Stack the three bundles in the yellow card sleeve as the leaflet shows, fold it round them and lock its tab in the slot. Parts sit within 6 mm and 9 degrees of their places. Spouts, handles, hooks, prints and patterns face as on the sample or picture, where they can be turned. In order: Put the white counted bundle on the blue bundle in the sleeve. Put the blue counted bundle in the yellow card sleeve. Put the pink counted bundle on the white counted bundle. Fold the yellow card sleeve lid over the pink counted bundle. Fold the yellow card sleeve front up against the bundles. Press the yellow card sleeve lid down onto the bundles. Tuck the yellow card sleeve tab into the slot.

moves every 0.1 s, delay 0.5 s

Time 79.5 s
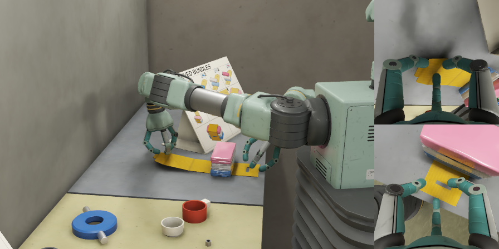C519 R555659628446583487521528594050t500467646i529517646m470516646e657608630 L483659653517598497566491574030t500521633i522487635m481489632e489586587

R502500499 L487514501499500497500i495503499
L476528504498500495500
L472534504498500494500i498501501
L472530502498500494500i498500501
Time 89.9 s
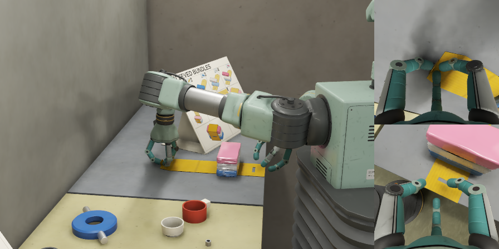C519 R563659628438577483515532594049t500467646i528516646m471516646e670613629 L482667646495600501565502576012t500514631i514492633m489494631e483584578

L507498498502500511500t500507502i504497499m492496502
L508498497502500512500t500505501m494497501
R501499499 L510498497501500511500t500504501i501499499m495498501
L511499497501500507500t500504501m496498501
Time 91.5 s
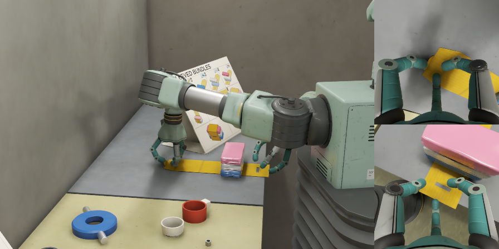C519 R563660628438577484515532593052t500467646i528516646m467516646e669614629 L488666645494600502565502576028t500519630i524486631m484491629e483583577

Rm511502499 Li490506497
R500499499m512502499 L502500498499501498500
R502499498 L499498498499501496500
R504499498m513502498 L495495499498501491500
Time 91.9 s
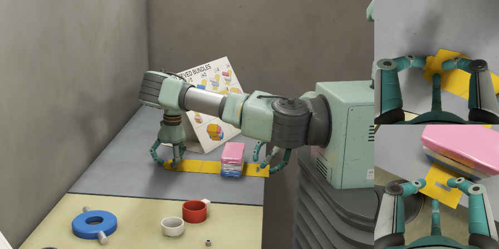C519 R563660628439577483515532593052t500467646i528516646m467516647e669614629 L488667645496600501565502576031t500519630i527484633m483490630e483584577

R505499498 L491492500497500485500
Rm511501498 L490491501496500481500
R503499499 L491491501496500478500t500503502i497502500m497498503
Rm505500499 L494493500496500478500
Rm503500499 L498495500497500479500t500503501
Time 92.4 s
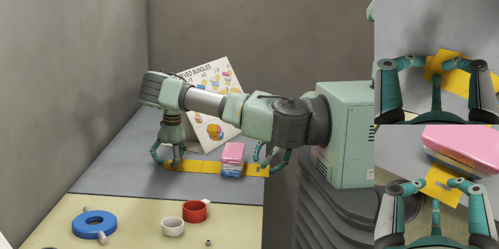C519 R563660628439577483515532593051t500467646i528516646m469516647e669614629 L488667645497600501565501576031t500520631i527484633m483490630e483584577

Rm501501499 L503497499498500485500t500501500
Rm499501500 L506499498499500491500m499500500
Rm498501500
Rm497500500
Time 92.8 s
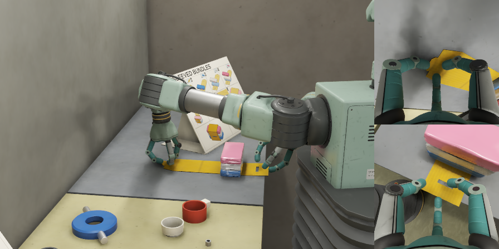C519 R564660627438577483515532593047t500467646i528516646m477518646e671614629 L485665645511599497565495576026t500520631i520488632m483490630e483586579

Rm496498501 L502498498
Rm495498501
hold
L502499497501499505500
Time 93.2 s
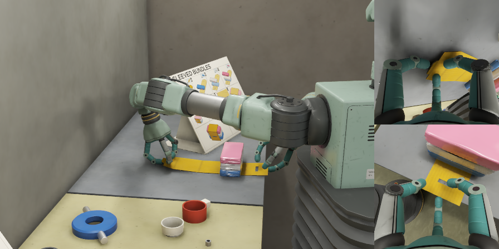C519 R564660628438577483515532594046t500467646i528516646m478518646e671614629 L485664645533594494563483576031t500523633i520488633m480488633e486590583

R501499500500499500500 L504501496502498511500
R500498500 L505502496503498516500
R500498501 L506503496503499519500
R500498501500499500500 L505502498504499519500
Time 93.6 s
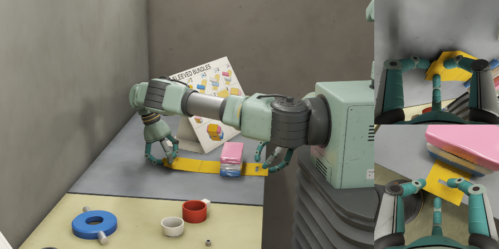C519 R564660628438577484515532594048t500467646i528516646m474517646e671614629 L486664645534594493563483576031t500523633i520488633m480488633e486590582

L504502498503500518500
L504502499503500516500
L503501499502500513500i499500499
L503501499502500509500
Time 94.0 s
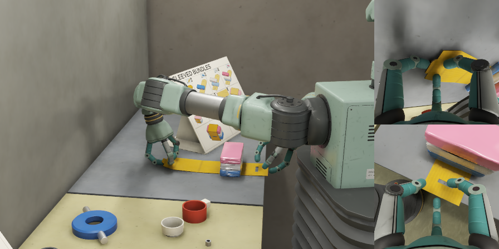C519 R564660628438577483514532594049t500467646i528516646m472517647e671614629 L486665644528596495563486577031t500523633i520488633m480488633e484589580

Lt500501501i498501498
Lm499500501
Lt500502501i497501497
Li497502497m499501502
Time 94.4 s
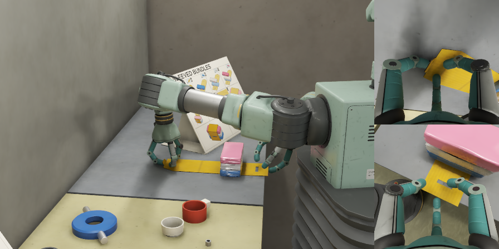C519 R564660628438577482513532594049t500467646i528516646m472517647e670614629 L486666644506600499564497577031t500523632i521488634m480488632e482585577

hold
Lt500502502i497502498
Lm498500502
Li496502498
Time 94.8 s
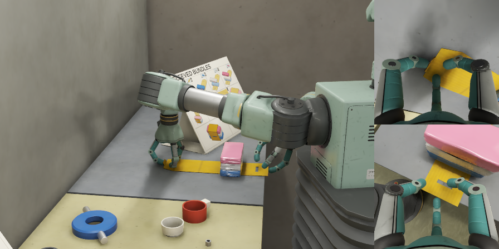C519 R564660628438577482513532594049t500467646i528516646m472517647e670614629 L486666644498600501564500577032t500523632i522487634m480488632e482584577

Lm498500502
hold
Lt500502502m498500503
Lm497500503
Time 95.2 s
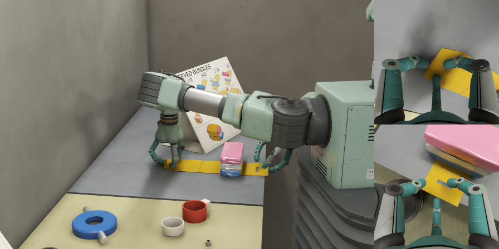C519 R564660628438577482513532594049t500467646i528516646m472517647e670614629 L486666644498600501564501577031t500523632i522488632m480488632e482584577

hold
hold
L502500498500500502500t500501500i498501499m500501500
L503500498500500504500t500496498i495503497m505503497
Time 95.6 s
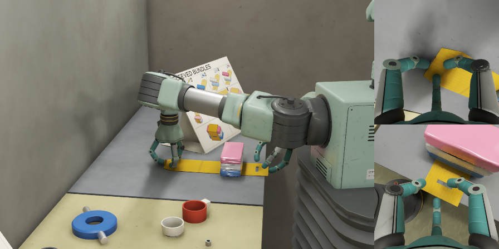C519 R564660628438577482513532594049t500467646i528516646m472517647e670614629 L486666644498600501564500577031t500523632i521488632m480488632e482584577

L505499498501500506500t500493496i491505495m509505495
L505499498501500507500t500492496i489506494m510506494
L506498498501500507500
L506497498501500507500t500496499i492504496m505503498
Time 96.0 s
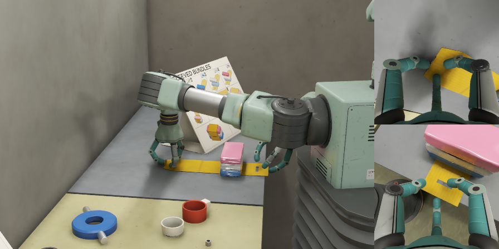C519 R564660628438577482513532594049t500467646i528516646m472517647e670614629 L486666644498600501564500577031t500523633i520488632m480489633e482584577

R500499499 L507497498t500497500i493504497
L506498498t500497500i492505497m503501500
Rm505500499 L507499498500500500500t500497500i491505496m503502500
L507500498499500498500t500497500i490506495m503502500
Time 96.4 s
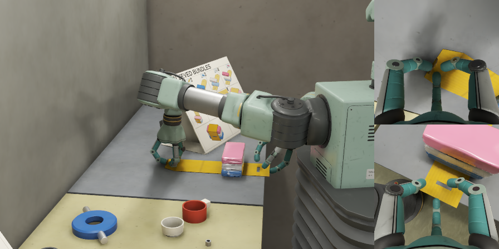C519 R564660628438577482513532594050t500467646i528516646m470517647e671614629 L487667644492600502564504577015t500516629i515491629m489494627e482584577

Rm507500499 L507501498499500496500t500497500i489506494m503502500
R499498499 L506502498499500496500i490506494
Rm507499500 L504501499t500504504i501499503m493496506
L502500499500500498500i503498504m492494506
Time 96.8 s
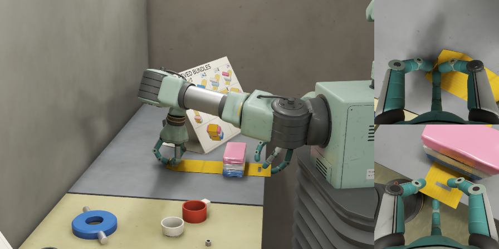C519 R564660628439577482514532594051t500467646i528516646m468517647e671614629 L488666644487599503563506577009t500513628i514492630m493496626e483583577

Lt500505504i504498504
Lt500505504m494496504
Rm501499499 Lm495497504
Rm501498499 L501499499m495497504
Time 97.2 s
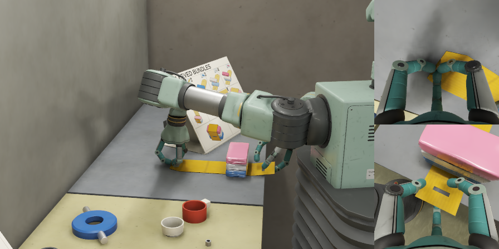C519 R564660628438577482513532594049t500467646i528516646m472517646e670614629 L489667643490600502564505577003t500510629i510494629m494498628e483583577

Rm500498499 Lt500504503i499501499m495497504
L501499499m494497504
Rm500499500 Lt500504503
Rm499499500 Li498501498
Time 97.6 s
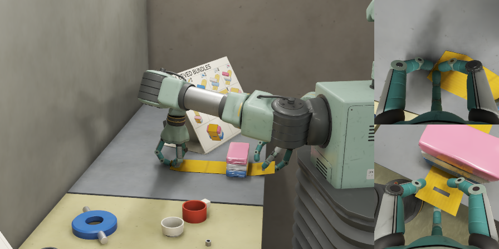C519 R564660628438577482513532594048t500467646i528516646m474517647e670614629 L489667644492600502564504577011t500513631i514492634m489494631e483583577

R502499499t500502500i498499500m500499500
R511499498t500503499i496498499m505497498
R520499497t500510497i488493496m514492495 Li498501498
R525499496t500517493i479488490m523487489
R523498497t500519492i476487487m524486486 Li498502498
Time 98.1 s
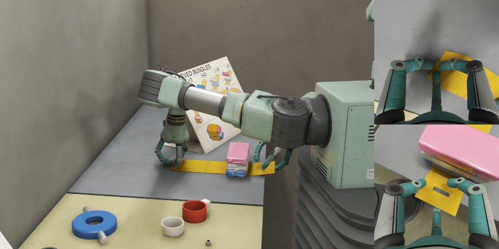C519 R564660628438577482513532594048t500467646i528516646m473516646e670614629 L489666644492600502564504577014t500514633i514492634m487493633e483583577

R515492498500500499500t500513494i483490490m518489489 Lm497499503
R507485499500500498500t500509496i490494495m516491490 Lt500502502i498501499
R494483501501500497500i495498498m512494493 Lm498499502
R483486503501499497500t500501500i498501500m507498496
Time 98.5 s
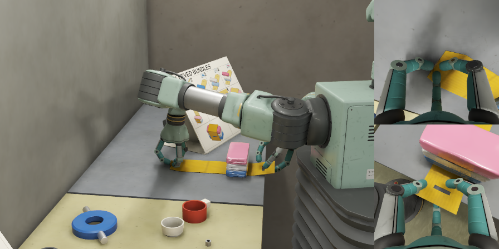C519 R565660628438577482513532594043t500470646i526515645m474515646e672614629 L489666644492600502564504577014t500515633i513492633m487492633e483583577

R473495505502499496500t500491508i512509511m489508509 Lt500501501m499499502
R469503505502500495500t500492507
R473509504
R481512503t500499501 Li498501500m500499501
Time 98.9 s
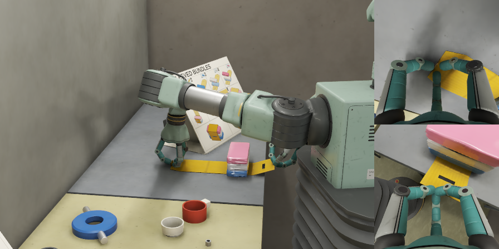C519 R572659628439577483514532594000t500489638i505501635m493502637e678613629 L490666644492600502564504577014t500515633i513493632m486493633e483583577

R490513501
R495512500500500500500 Lt500500501
R497508500t500499500 Lt500499500
R498505500 L501501499500500502500
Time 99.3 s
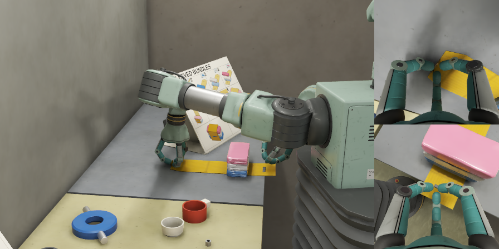C519 R565656629442580483514530594015t500482645i513507644m487507644e669609630 L490666644492600502564504577014t500515633i512493632m486493633e483583577

R497503499 Lm501499501
R496503499m497503502 L502501499500500503500i499500499m501499500
R494503500 L502501499500500504500
R494503500m495504503 L502501499501500505500
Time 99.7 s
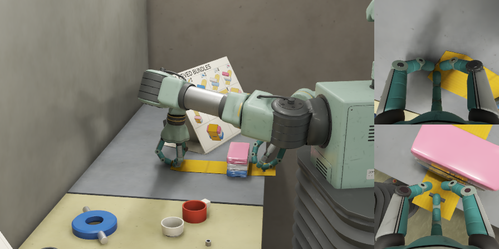C519 R560661630444581484515529594022t500481646i517509646m483510646e663610630 L490666644492600502564504577014t500515633i512493633m486493633e483583577

R495503500 Lt500501500
Rm494506504 Li499500500m500500501
Li499500500
Ri501501500m492507504 Li499500500m499501501
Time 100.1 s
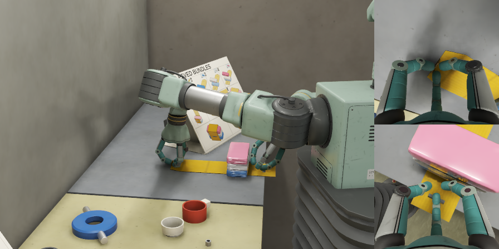C519 R559661630444581484515529594020t500480646i517509646m486508645e662611630 L490666644490600502564505577012t500514633i512493633m487492633e483583577

Rm491507504 Li500500499
Ri501501501m490507505
Rm489508505
Ri501500501m488508505 Li499500500
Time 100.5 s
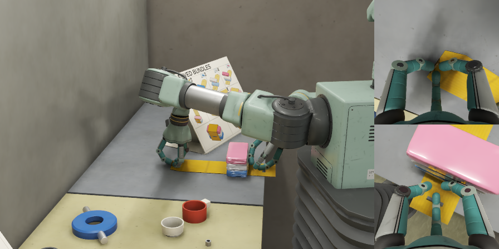C519 R558661631444581484516529594020t500480646i517510646m486507645e660610629 L490666644486599503563506577012t500514632i512493632m488492632e483583577

Rm487508505 Li499501500m498501501
Ri501500500m486509504
Rm485509505 L502501499500500503500
Ri502500500m485509505 L503501498500500506500m498502501
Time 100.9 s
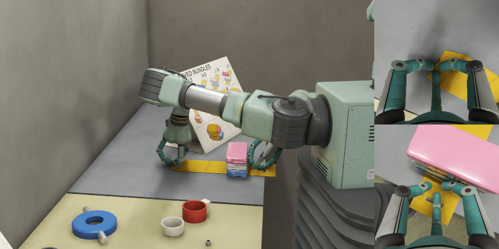C519 R557661631444581484515529594020t500480646i517510646m487508645e660611629 L490666644486599503563507577013t500514632i513493632m488492632e483583577

Rm484509505 L504501498501500509500
R501503499m484510505 L505500498501500510500i498501499
Rm483510505 L506500498501500509500e504503507
Rm482510506 L507501498m497501502e503506506
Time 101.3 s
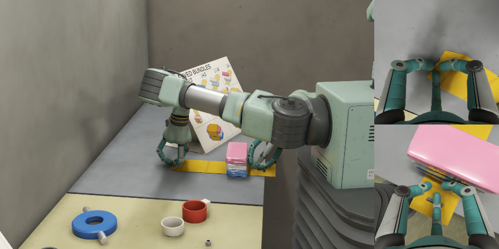C519 R557661631444581484515529594020t500480646i517510647m487508645e660611629 L490666644486599503563507577013t500514632i513493633m488492632e483583577

Ri502499501m482510506 L507501498e501508503
Rm482511506 L507501498500500499500e500506501
Ri503500501m481511506 L506501498500500497500t500502502
Li497501498m496500502
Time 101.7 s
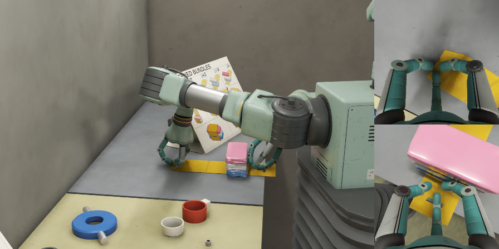C519 R557661631444581484515529594021t500480646i517510646m486508645e660611629 L490666644479598504563510577012t500514632i513493633m489493632e484582578

Rm481511505
Rm480511505 L503501499499500500500m496500503
Ri502500500m480512505 Lm496499503
Li495503497
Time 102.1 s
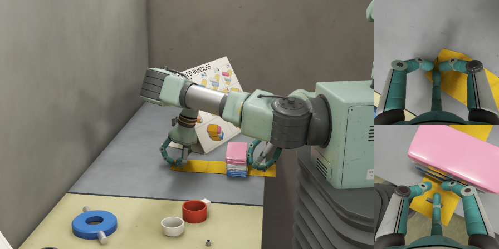C519 R557661631443581484515529594021t500480646i517510647m485509646e660611629 L491666643474597505562513577012t500514632i513492633m489494632e484583579

Rm480512505 L502502498
Rm480512505 L501502498m496499502
Rm479512505
Ri500501500 Li497502498
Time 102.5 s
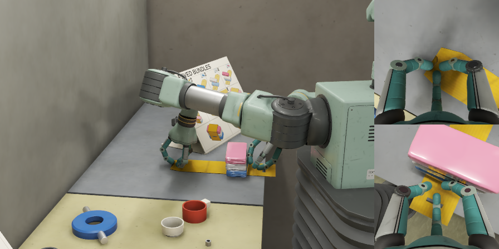C519 R557661631443581484515529594022t500480646i517510647m485509646e660610629 L492666643477597505562511577013t500514632i514492634m488494632e484583578

hold
hold
Ri499500500m479512506
hold
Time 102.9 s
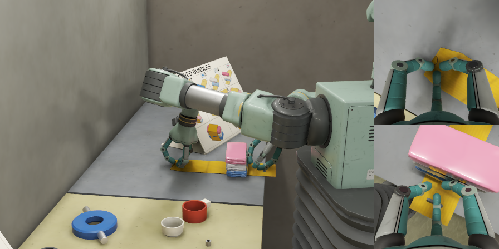C519 R557661631443581484515529594023t500480646i518510647m484510646e660610629 L492666643477597504562511577012t500515633i512493632m488493633e484583579

Rm478512506 L502502498499500497500i499501499
L503503498498500492500m496498502
L504504498498500487500i500501500
L504505498497500484500
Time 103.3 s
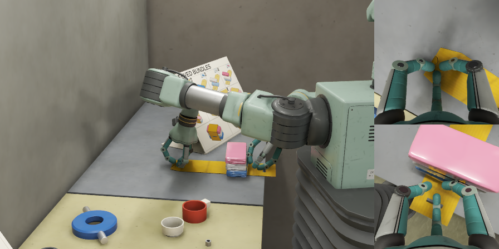C519 R557661631443581484515529594023t500480646i518510647m484510646e660610629 L492666643477597504562511577012t500514633i511494632m488493633e484583579

L504505498498500486500i500500501
Rm478513506 L503506498498500490500
R504503499 L503506498
R505499500 Li501499501m495500503
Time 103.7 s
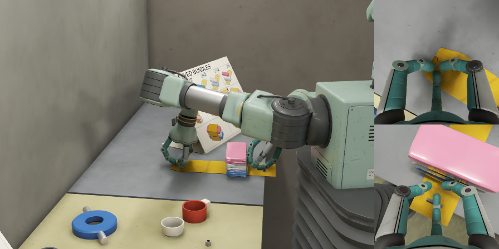C519 R557661631443581484515529594023t500480646i517510647m483510646e660610629 L493666643479598504563510577012t500514633i511494631m488493633e484583579

R510495500 L502506498499500499500
R515491499m479511505 Lt500502502m495501503
R523490497 L502503498499500499500i502499502
R529493495m485507502 L502500497499500498500t500504503i503498503m494500504
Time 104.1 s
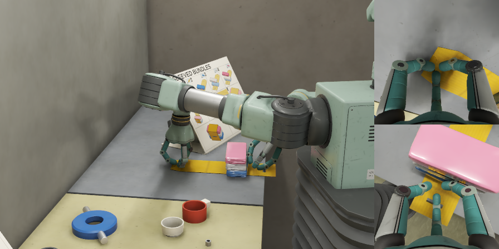C519 R557660630443581484515529595023t500480646i517510647m483510646e660610629 L494666643494600502564502577011t500514632i511494632m488492632e482585577

R533496495500499500500m491504501 L502493497499500496500t500506503i505497503m492500504
R534498494m496501500 L502484497499500494500t500505503m493500504
R530500494m499499499 L503476498499500492500t500508501i508495502m491497502
R524502494m502498499 L503470499499500491500t500501499i505497501m499499499
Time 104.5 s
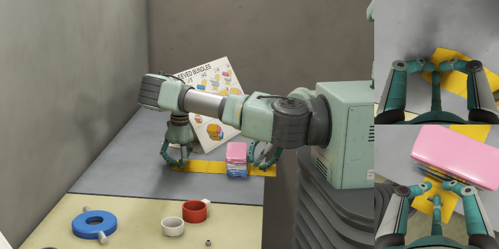C519 R558659630443581484515529594027t500480646i517510647m479513649e662609630 L494667643496600502564501577011t500514632i511494631m488492632e482586577

R517505495m506496498 L505471498498500491500t500503498i505497499m499497497
R512509497m511494497 L506475498498500492500i502499499
R508509498m511494497 L506482498499500494500m500498499
hold
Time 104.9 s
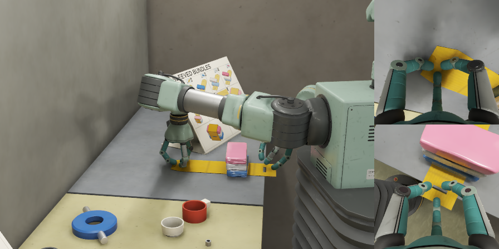C519 R567657630443581484515529595034t500480646i517510647m470518651e671608630 L494665643499600500564500577020t500518634i514492633m482492635e482585576

hold
R501499499
hold
hold
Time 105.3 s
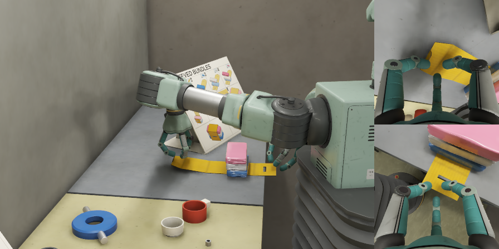C519 R573659628444581484514529595029t500480646i517510647m475514649e677609630 L496657643509600499564495577029t500522633i520488633m480490633e481583575

hold
L502499499
R499501500 L506499498t500503500i502499500m498499500
R498502500 L510500497500499499500t500504500i503498500m497498500
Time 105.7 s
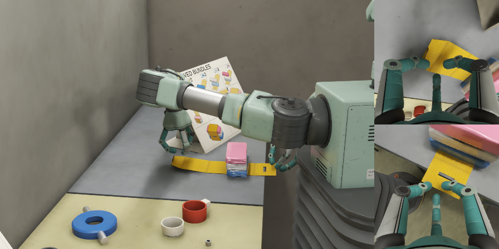C519 R574661628444581484514529595024t500480646i517510647m482510647e678610629 L497655642512599498563494577030t500523633i520488633m480489633e481582574

R496503501 L514500496t500505500i504498500m496497500
R494501501 L516501496t500503500m497498500
R493500500 L517501496500500499500t500504500i504498500m496497500
R492499500 L517501496i502499500m497499500
R492499500 L517501496t500505502i505497502m495497502
R492499501 L517501496i505497503m495497503
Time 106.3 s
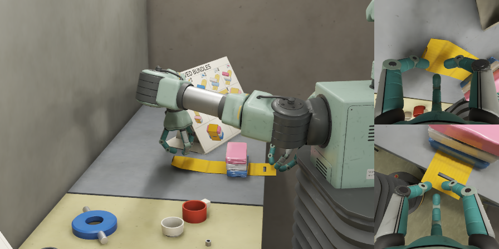C519 R574661628444581484514529595024t500480646i517510647m482510647e677610629 L498655642512599498563494577034t500525633i522487633m479488633e481582574

R491499501 L517500497t500506505i506497505m495497505
R492499501 L518500497t500504504m496498504
R492498500m502501499 L518500497t500505506i504497505m496498505
R493498500 L517501496t500503503i502499502m498499502
